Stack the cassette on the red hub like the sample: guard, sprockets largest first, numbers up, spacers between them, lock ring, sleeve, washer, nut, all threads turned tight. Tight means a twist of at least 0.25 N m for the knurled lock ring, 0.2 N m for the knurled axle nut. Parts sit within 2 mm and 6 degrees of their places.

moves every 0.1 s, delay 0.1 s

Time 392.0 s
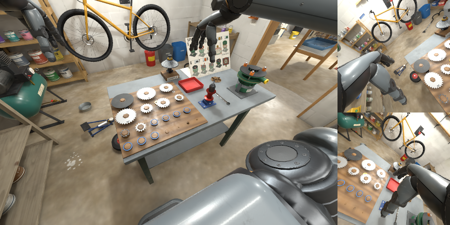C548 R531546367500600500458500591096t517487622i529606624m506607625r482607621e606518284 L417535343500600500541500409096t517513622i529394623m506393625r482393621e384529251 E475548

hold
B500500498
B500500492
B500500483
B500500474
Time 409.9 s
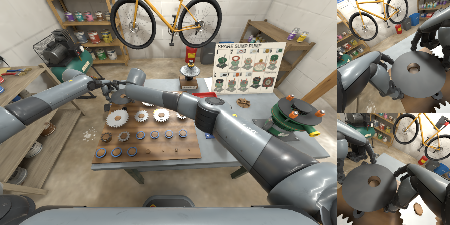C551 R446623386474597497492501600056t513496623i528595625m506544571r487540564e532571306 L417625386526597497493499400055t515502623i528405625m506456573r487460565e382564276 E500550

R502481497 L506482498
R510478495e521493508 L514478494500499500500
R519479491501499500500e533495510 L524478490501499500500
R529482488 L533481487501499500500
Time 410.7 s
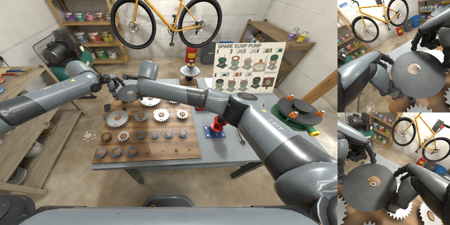C551 R465609378474597499490499599056t513497623i528595625m506544571r487541563e562571309 L436611377525597500496501400054t514501623i528406625m506456572r487460564e379559273 E500550

R538486483500498500500 L543486481502499499500i500501500
R538486483500498500500e542495490 L543487481t503499500
R538486483500498500500 L543486482501498500500m500500501r500500501
R538486484500498500500 L543486482501498500500t503500500i500500501
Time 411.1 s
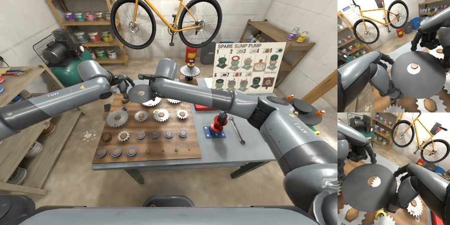C551 R482603371474597500487497599056t513497623i528595625m506544571r487541563e581570305 L453605369525597502498503400054t514502623i528406625m506456572r487460564e381561275 E500550

R539487484500498500500 L543486481501499500500t503500501
R538486483 L543486481501499500500m500500501r500500501e512506517
R538485483501499500500 L543486482502498499500t503499501i500502500e515505520
R538485484501498500500 L543486482t503497501e518506522
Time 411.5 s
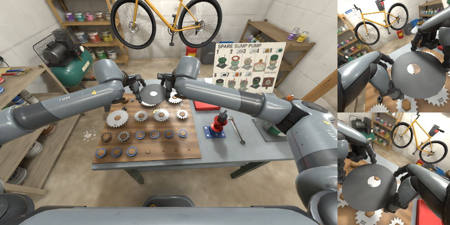C551 R499598364474597500485495599056t513497623i528595625m506544571r487541563e597568296 L471599362525597505501505400056t514503623i528405626m506456573r487460565e386564282 E500550

R538486483500498501500 L543486481501499500500i500502500m500500499r500500499e521506524
R538486483501498501500 L543486481501498500500m500500498e523505525
R538486483501498500500 L543486481501498500500r500500498
R538486483 L543486481501499500500
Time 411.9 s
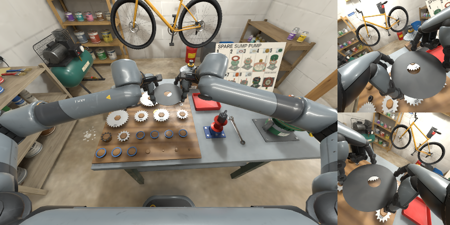C551 R516592357473596502482493598056t513497623i528595625m506544571r487541563e612561282 L488593354525597507504506400055t514502624i528406625m506456572r487460564e395566292 E500550

R538487483500498500500e526472463 L543487481501499500500
R539488483501498500500 L543489481502498500500
R539489483501499501500 L543490481
R539491483501499501500 L544492481501499500500
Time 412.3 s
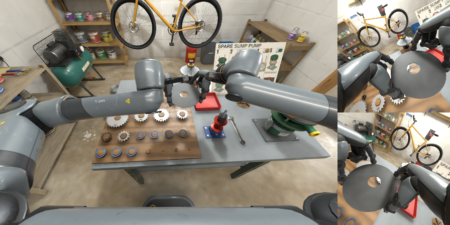C551 R534587350474596503479492597056t513497623i528595625m506544571r487541563e623548264 L505589346524597510507508401054t514502624i528406625m506456571r487460563e410567302 E500550

R540493483501498500500 L544494481501498500500e541497520
R540495482501498500500 L544496480e542496517
R539497482501498500500 L543498480502499500500e544496514
R539498482 L543499481502498500500e545498511
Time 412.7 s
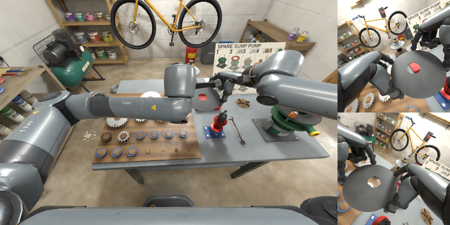C551 R551585343473596503476490597056t513497623i528595625m506544571r487541563e622526243 L523587338523597511509510401054t514502624i528405625m506456571r487460563e428566309 E500550

R538499483501499500500 L542499482e545497508
R533500485 L537501484501499500500e538496505
R526503488501499500500 L530504487501499500500
R517508492 L520508492
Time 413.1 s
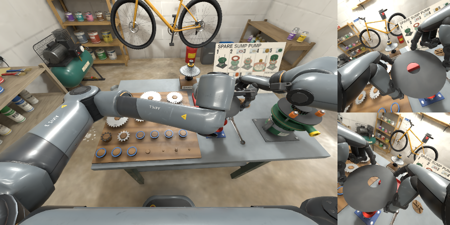C550 R567585337473596505474488596056t513497623i528595625m506544571r487541563e616514230 L539587331523596514511512401054t514502624i528405625m506456571r487460563e445565312 E500550

R508513495 L511512496
R502516498499500500500 L505515498500500499500
R499517499 L502516499
R499517499 L502517500
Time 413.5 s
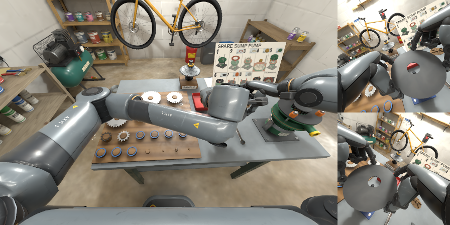C551 R571590335473596504474488596056t513497623i528595625m506544571r487541563e616514231 L543592329523596514512512401054t514502624i528405625m506456571r487460563e447567311 E500550

R498515499 L502516500
R498509498 L501510500
hold
R498500499
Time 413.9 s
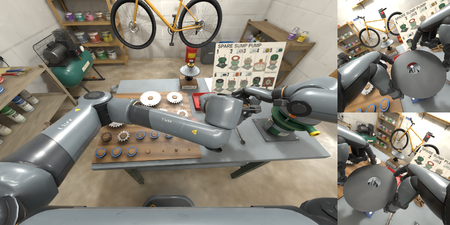C551 R571595335473596504474488596056t513497623i528595625m506544571r487541563e617515233 L543598329523596514512512401055t514502624i528405625m506456571r487460563e446569310 E500550

hold
R499501499
R499505498501500502500 L502502499501500502500
R498508497501500504500 L501504497501500504500
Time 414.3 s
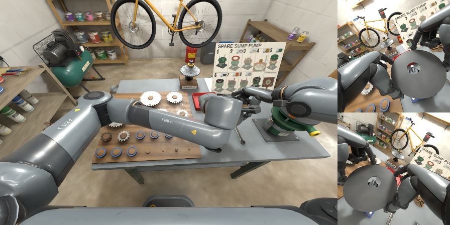C551 R571596335473596505474488596056t513497623i528595625m506544571r487541563e617515233 L543598329523596514512512401054t514502624i528405625m506456571r487460563e446569311 E500550

R498510497501500505500 L501505497501499504500
R499510497502500504500 L502505497502499504500
R499508498 L502505498
R498505498500500501500 L501504499
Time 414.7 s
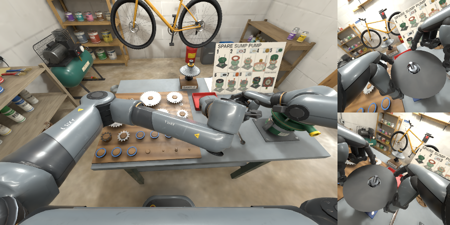C551 R571600334467594507474484595056t513497623i528595625m506544571r487541563e618516234 L543600328517597517512515402054t514502624i528405625m506456571r487460563e449569310 E500550

R498503499 L501503500
R498502500 L501503501
R498502501 L501502502e499496501
R498501502 L501501503e499496501
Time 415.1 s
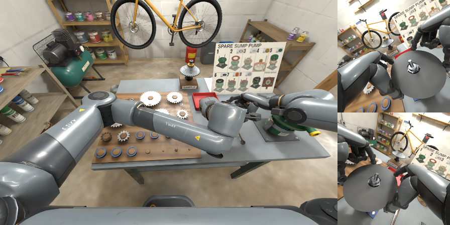C551 R571602334467594506474484595056t513497623i528595625m506544571r487541563e618517235 L543602328517597517512515402055t514502624i528405625m506456571r487460563e448569311 E500550

R498499502 L501500503
R498499502 L501500503499500500500
R498500501497500500500 L501500502497500499500
R498501501494500499500 L501501502495500499500
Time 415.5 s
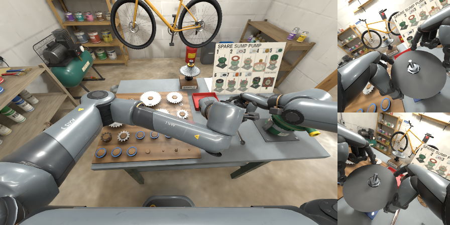C550 R570602335467594506474485595056t513496623i528595625m506544571r487541563e619519236 L543602329517597516511514402055t514502624i528406625m506456571r487460563e448569311 E500550

R498502501493500499500 L501502502493500498500
R498502500492501499500 L501503501492500498500
R498502500492500499500 L501503501492500498500
R498503500493500499500 L501503500492500498500
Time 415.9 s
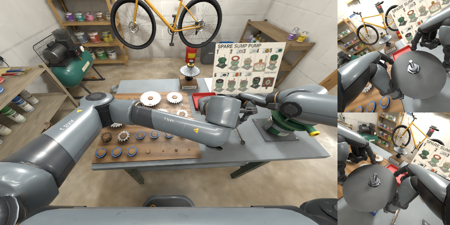C551 R571603335468595495474496596056t513496623i528595625m506544571r487541563e621522238 L543603329519598506511504401055t514502624i528406625m506456571r487460563e446571310 E500550

R498503499494500499500 L501504500494500499500
R498503498 L501503499497500500500
R498501498499500499500
L502500499
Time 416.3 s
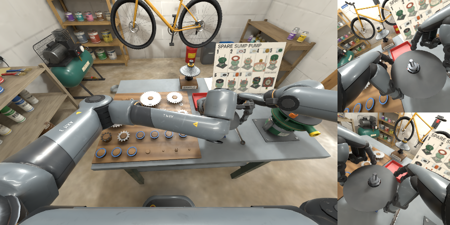C551 R571605335469595489474503596056t513496623i528595625m506544571r487541563e621524239 L543605329520598499511496401055t514502624i528406625m506456571r487460563e446572309 E500550

hold
hold
R498503499 L501503500
R498507499 L501506500
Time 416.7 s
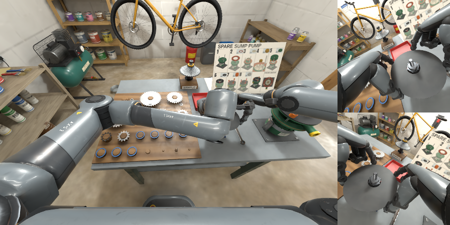C551 R571605335470595489474503596056t513496623i528595625m506544571r487541563e621524240 L543605329520598499511496401055t514502624i528406625m506456571r487460563e446572310 E500550

R498508499 L501508500
R499508500 L501508500
R499508499 L501507500
R498508499 L501507500
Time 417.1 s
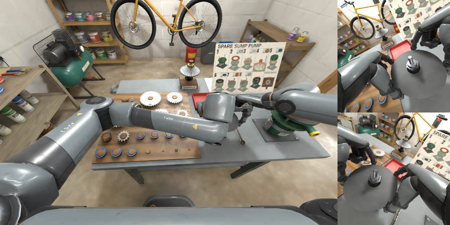C551 R571608335470595489474503596056t514497623i528595625m506544571r487541563e622526241 L543608329520598499511496401055t514502624i528406625m506456571r487460563e446574309 E500550

R498508499 L501507500
R498507499 L501507500
R499504499 L500505500
R500502500
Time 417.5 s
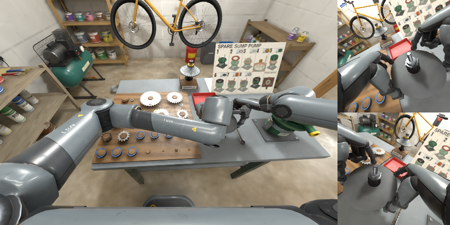C551 R571611335470595489474503596056t514497623i528595625m506544571r487541563e623527242 L543611329520598499511496401055t514502624i528406625m506456571r487460563e445575309 E500550

R501500500 L499500500
R502500500 L498499500
R503500501t502502501 L497499500
R504500502t501502500r500500501 L496500500e495497501
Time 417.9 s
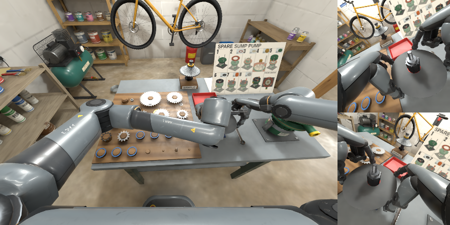C551 R571611335470595489473503596054t516498624i528594625m506544571r487541563e623527242 L542611329520598499511496401054t516501624i528406626m506456571r487460563e444575309 E500550

R506499502 L494499500
R507496503t500499500i500501500m500500504r500499504 L493497500
R506488502 L494489500
R504482501m500500503 L496482500
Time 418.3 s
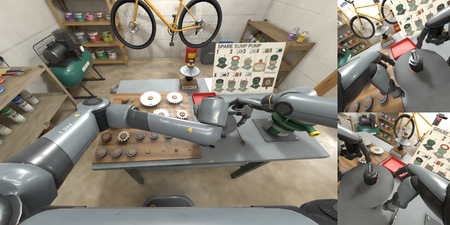C551 R574610336470595489474503596053t516499624i528594625m506544573r487540565e622526241 L540610329520598499511496401052t517500624i528407626m506456571r487460563e442574309 E500550

R502487501 L497487500
hold
L500500500
hold
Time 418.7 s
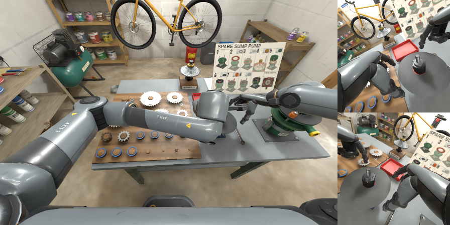C550 R575606336470595489474503596054t516498624i528594625m506544575r487540567e622525241 L539606329520598499511496401052t517500624i528407626m506456571r487460563e442573309 E500550

hold
hold
Re501499501 Le499497500
Re501497502 Le499495499
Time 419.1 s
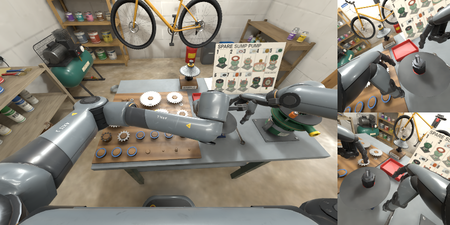C551 R575606337470595489474503596054t516498624i528594625m506544575r487540567e622525241 L539607329520598499511496401052t517500624i528407626m506456571r487460563e442573309 E500550

R500501500e502495503 Le498494499
Re502495503 L500501500e498493498
R500501499e502494504 Le498492498
Re502493504 Le498490498
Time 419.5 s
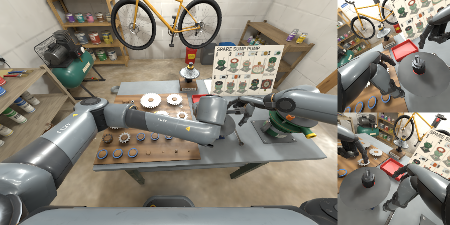C551 R575611337470595489474503596054t516498624i528594625m506544575r487540567e623528242 L539611329520598499511496401052t517500624i528407626m506456571r487460563e441575309 E500550

Re503492505 Le498489497
Re503492505 L500501500e498488497
Re503492505 Le498487497
R500501499e503493505 Le498488497
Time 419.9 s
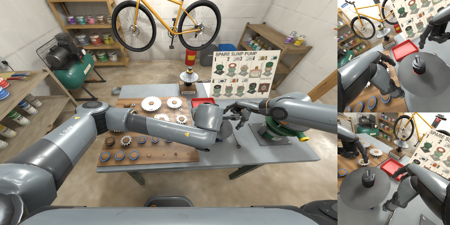C551 R575620336470595489474503596054t516498624i528594625m506544575r487540567e624532244 L539620329520598498511496401052t517500624i528407626m506456571r487460563e441578308 E500550

Re503493505 Le499487497
Re503493505 Le499487497
Re502493505 Le499487497
Re502494505 Le499488496
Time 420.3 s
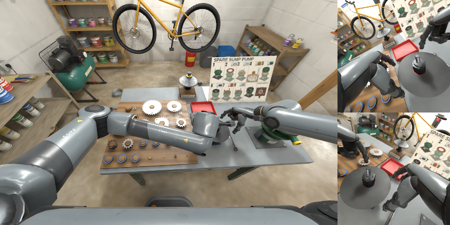C551 R575628336470595489474503596054t516498624i528594625m506544575r487540567e625538246 L539629329520598498511496401052t517500624i528407626m506456571r487460563e441581306 E500550

Re502494505 Le499487496
Re502494505 Le500486497
Re501495504 Le500487497
R500500499e501495503 Le500487497
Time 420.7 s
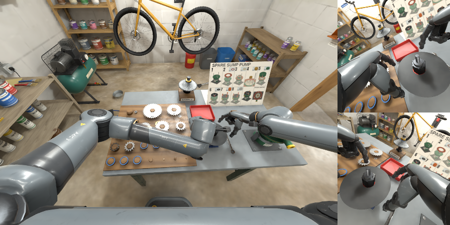C551 R575637337469595489474503596054t516498624i528594625m506544575r487540567e626544248 L539638329520598498511496401052t517500624i528407626m506456571r487460563e441584305 E500550

Re501495503 L499499500e500487497
Re500496503 Le500490497
Re500497502 Le500493497
L500499500
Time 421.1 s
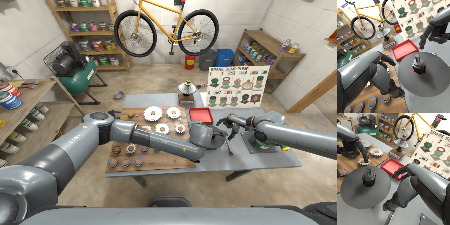C551 R575644336469595489474503596054t516498624i528594625m506544575r487540567e626550250 L539644329520598498512496401052t517500624i528407626m506456571r487460563e441586303 E500550

Re500498501 Le500495499
R500499500
hold
hold
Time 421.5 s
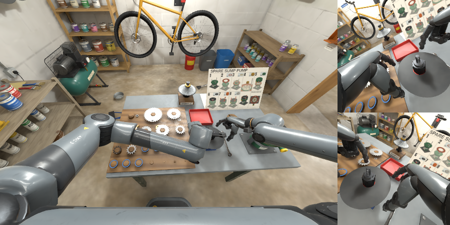C551 R575646336469595489474503596054t516498624i528594625m506544575r487540567e626551250 L539646329520598499512496401052t517500624i528407626m506456571r487460563e441587303 E500550

hold
hold
R499487500 L500488500t500501499i500499499m500500504r500500504
R500475500t501504501i500495501m500500499r500500499 L500476500t500499500i500502500m500500503r500500503
R500469500t501501500i500499500m500499500r500501500 L499469500t500490501i499510501m500500501r500499500e498488506
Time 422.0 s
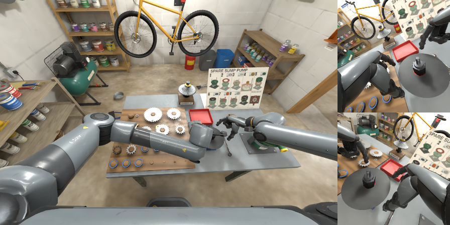C551 R575641336469595489474503597053t516499624i528593625m506544575r487540567e626547249 L539641329520598499511496401052t517500624i528407625m506456574r487460566e441585304 E500550

R498468500t501504500i500496500m500500499r500500499 L498467500t500501500i500500499m500500501r500500501e497486507
R494469503t500510500i499490500m500500497r500500498 L494469503i500497499
R487474508499501500500t499499499i500501499m500501500r500500501 L488474509500501500500t500505499
R475485516499502499500m500500501r500500501 L476485518500502499500
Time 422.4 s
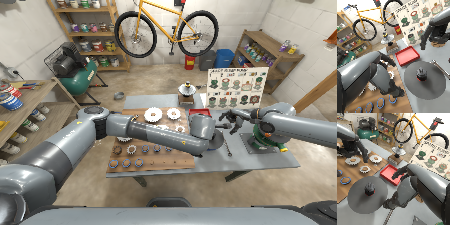C550 R572628338470595489475503597042t517506624i527586626m506544573r487540565e625540248 L536628331520598499511496401051t517500624i528408625m506456575r487460567e437580306 E500550

R463495522500502499500t500494499m500500502 L465495525500502499500
R456499526501502499500i500503500 L458500529500503499500e459491494
R455501526501502499500 L458502530500503499500e459487493
R456504526501503499500 L458504530500503499500
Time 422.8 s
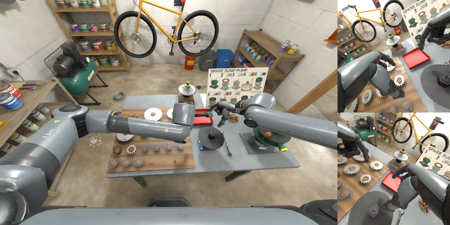C551 R555627348471595490478503597052t517500623i528593625m506544575r487540567e624555258 L520627342522598498507497400052t517500624i528407625m506456575r487460567e421576304 E500550

R457507525500503499500 L459506529500503499500
R457510524501502499500 L460510528500503499500
R457513524501502499500 L460514528
R458517524501502499500 L460518528500502500500e478495488
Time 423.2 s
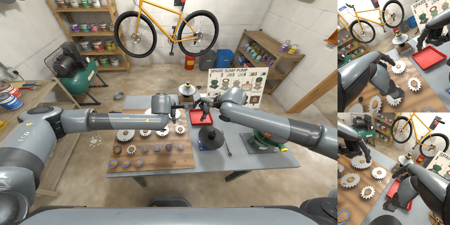C550 R536631360472595491481504598052t517500623i528593625m506544575r487540567e615572273 L502631355523597497503496400052t517500624i528407625m506456575r487460567e407574298 E500550

R460520523501502499500 L462521527501503499500e481494489
R461523522501503499500 L462522527501503499500e484498489
R461522522501503499500 L462522526500502499500e488501490
R461522522501502499500 L463522526500502499500e492501493
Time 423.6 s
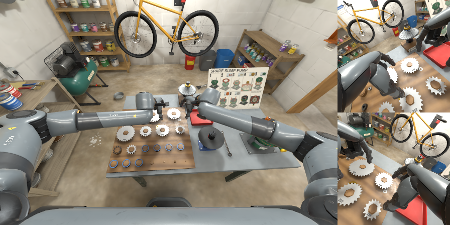C551 R519640370473596492485504599052t517500623i528593625m506544575r487540567e600584285 L485641367524597496498497400052t517500624i528407625m506456575r487460567e400572294 E500550

R461523522501502499500 L462523526501502499500e494500495
R461523523501502499500 L463523526501502499500
R462522523502502499500 L462522526500502499500
R463522522502502499500e453507516 L463521525500503499500
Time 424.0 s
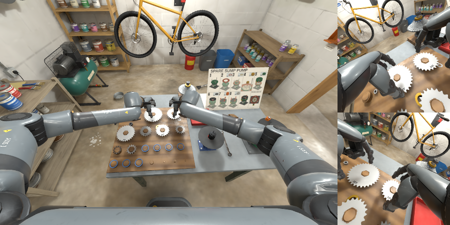C551 R502649380474596494488503599052t517500623i528593625m506544575r487540567e580591294 L469651379525597496495497400052t517500624i528407625m506456575r487460567e399573293 E500550

R464522521501503499500e451503514 L465520525
R470517518 L471518521501502500500
R478513514 L478514515
R489507508501501500500 L488506508
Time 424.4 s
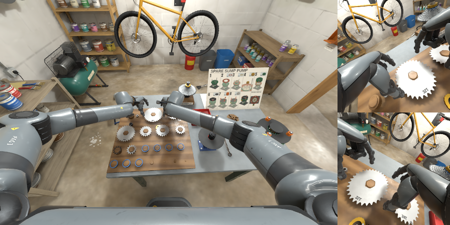C551 R488658388475597494491503600052t517500623i528593625m506544575r487540567e562591299 L456659388526597496491498400052t517500624i528407625m506456575r487460567e402573295 E500550

hold
hold
hold
L500500500
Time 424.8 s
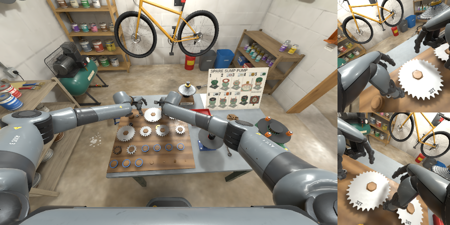C550 R487658389474597495492503600052t517500623i528593625m506544575r487540567e559592300 L455660389525597496492498400052t517500624i528407625m506456575r487460567e402573295 E500550

hold
R500501501
hold
hold
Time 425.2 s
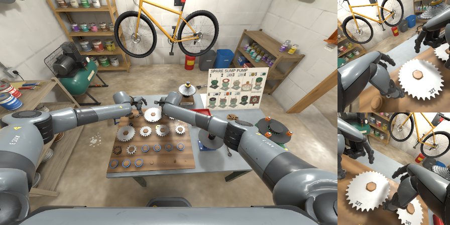C551 R487658389474597495492503600052t517500623i528593625m506544575r487540567e559592299 L455660389525597496492498400052t517500624i528407625m506456575r487460567e402573295 E500550

hold
R500509500 L501509499
R500518500 L501518498
R500519500 L501520498501500499500
R500516501 L501517499
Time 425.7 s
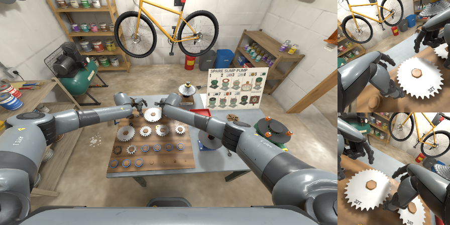C551 R487663389474597495492503600052t517500623i528593625m506544575r487540567e556593298 L456665388526597496492498400052t517500624i528407625m506456575r487460567e404577295 E500550

R500514500 L501514499
R500511499 L501511499
R498507499 L502507499
R496503499 L504502499
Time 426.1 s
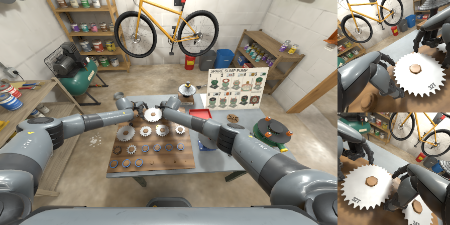C551 R487669389474597495492503600052t517500623i528593625m506544575r487540567e552594298 L456671388526596497492499400052t517500624i528407625m506456575r487460567e406581294 E500550

R496500499 L504500499
R495499499 L505500499
R495499499 L505500499
R495499499t502500501 L505499499t501500500
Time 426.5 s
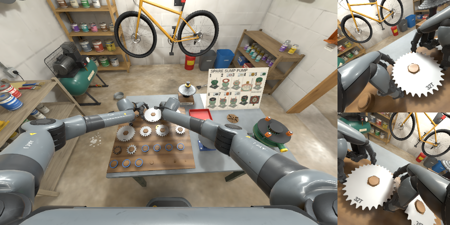C551 R486669389475597495492503600053t515499623i528593625m506544575r487540567e551594298 L458671388526597497492499400053t515500624i528406625m506456575r487460567e407582294 E500550

R496497499t503501501 L505498499t502500500
R497495499 L504496499500500500500i500501501
R497492499t504504501 L503492499t504499501
R497489499t505505501i500499500 L503489499i500502501
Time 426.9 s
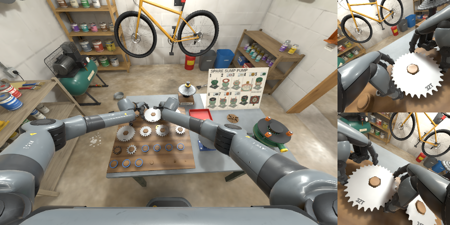C551 R485668389475597495492503600056t514496623i528594625m506544575r487540567e552594298 L458670387526597497492499400054t514502623i528406625m506456575r487460567e406581294 E500550

R497487500 L504487499
R497486500t506506501i500498500 L504486499t503496500m500500499r500500499
R497490500 L504491500m500500498r500500498
Rt506506501 L504496500t502497500m500500497
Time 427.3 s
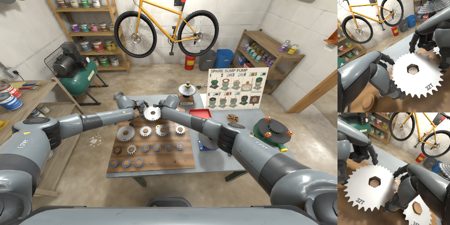C551 R485664389475597495492503600055t515497623i528594625m506544575r487540567e555593298 L458665387526597497492499400054t515501623i528406625m506456574r487460566e404579294 E500550

Ri500498501 Lr500499498
Rt507506502
R497496499t507507502 L504497499e500496502
R498488499e508496503 L505489498
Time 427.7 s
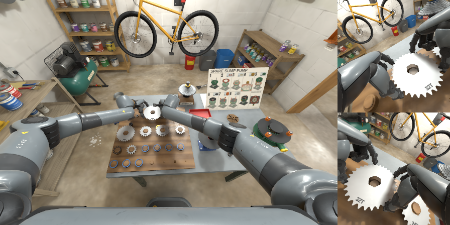C551 R485664389475597495491503600055t516497624i528594625m506544575r487540567e555593298 L458665388526597497492499400054t514501623i528405625m506456572r487459564e404578294 E500550

R501479498t502505501e514494504 L507480497
R507475494501501500500t500503500m500500498r500500498e523496501 L513476493
R514474489m500500497 L521475488501500500500
R523477483501500500500r500500497 L529477482502500500500
